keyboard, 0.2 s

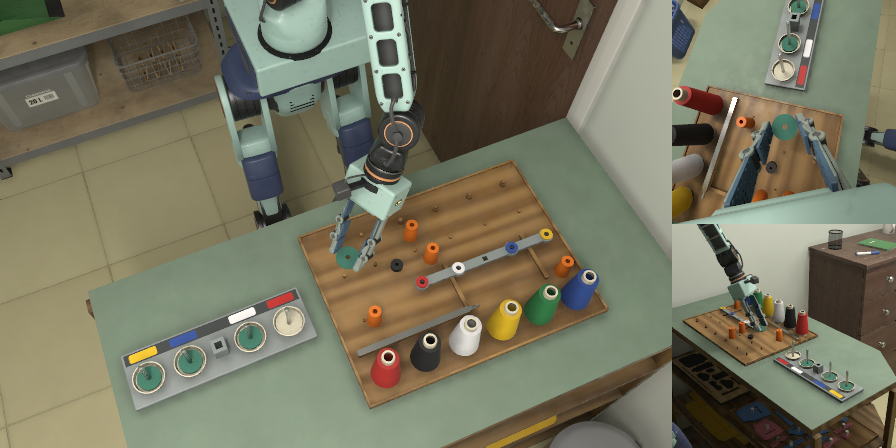R 5 1104 556, -29 90 -34, -76 -1 65, 42. Base. Camera 1221, -2 87 48, 100 2 0

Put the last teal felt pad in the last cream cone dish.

> a34 r4 s30 e2 x3
